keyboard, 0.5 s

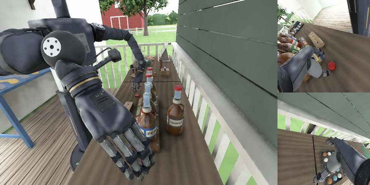R -51 236 192, 0 100 0, 76 0 -65, 96, tips 15 -26 115, 21 120 115, 4 120 116, -13 121 113, -28 116 93. L -49 509 996, -1 100 0, 44 1 90, 48, tips 15 -15 124, 24 -78 125, 7 -79 125, -10 -40 66, -21 -39 60. Base. Camera 583, -3 48 88, 100 6 0

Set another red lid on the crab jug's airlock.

L> f21 w1
